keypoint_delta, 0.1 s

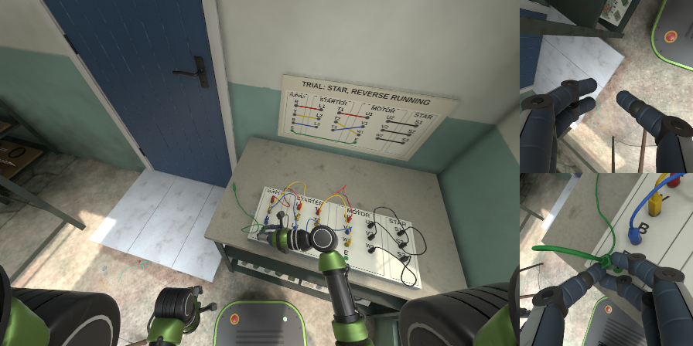R 18 731 286, -47 75 47, 87 30 38, 0, tips 0 -9 145, 12 13 147, -12 -2 142. L -221 855 87, -7 90 43, 16 44 -89, 21, tips 0 20 145, 12 -19 147, -12 -19 147. Base. Head 0 53. Camera 1607, 0 80 61, 100 0 0

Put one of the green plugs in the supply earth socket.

R499499500501502500501501500t500509497i500480490m500499499 L500500500499498504501502496t500500500i500500500m500499500 B500500500
